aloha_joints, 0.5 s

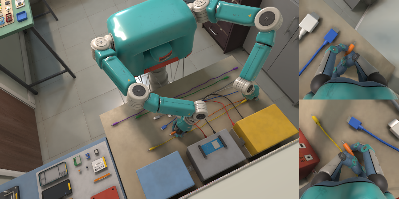R joints 90 7 -92 56 82 -104 -24, 490 -86 12, 0 -58 -82, 1 82 -58, 0, tips 0 24 80, 13 0 123, 0 -5 96, -12 0 123. L joints 99 55 -123 99 80 -76 -29, 471 400 12, 4 58 -82, 5 82 58, 0, tips 0 -24 80, 12 0 123, 0 5 97, -11 0 123. Torso joints 422. Base. Camera 774 -205 1021, -46 6 -89, 36 92 -13
[1.732, 0.960, -2.145, 1.735, 1.400, -1.325, -0.503, 0.00, 0.000, -0.024, 0.080, 0.012, 0.000, 0.123, 0.000, 0.005, 0.097, -0.011, 0.000, 0.123, 1.565, 0.129, -1.601, 0.975, 1.429, -1.824, -0.421, 0.00, 0.000, 0.024, 0.080, 0.013, 0.000, 0.123, 0.000, -0.005, 0.096, -0.012, 0.000, 0.123, 0.422, 0.000, 0.000, 0.000]

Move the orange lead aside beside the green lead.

[1.725, 0.958, -2.146, 1.729, 1.398, -1.316, -0.505, 0.00, 0.000, -0.024, 0.085, 0.003, -0.001, 0.118, 0.000, 0.012, 0.085, -0.002, -0.001, 0.118, 1.559, 0.126, -1.603, 0.970, 1.430, -1.818, -0.425, 0.00, 0.000, 0.024, 0.085, 0.015, 0.000, 0.124, 0.000, -0.012, 0.085, -0.016, 0.000, 0.126, 0.421, 0.000, 0.000, 0.001]
